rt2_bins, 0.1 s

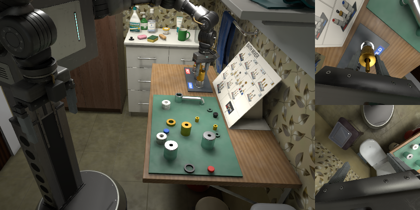R 351 -260 1210, 0 0 -100, 0 100 0, 110. L 467 619 974, 0 0 -100, -69 -72 0, 42. Base. Camera 740 -531 1561, -34 74 -58, 90 44 4

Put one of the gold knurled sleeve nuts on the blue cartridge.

0 128 128 128 128 128 128 0 128 128 128 128 128 90 181 128 128 128
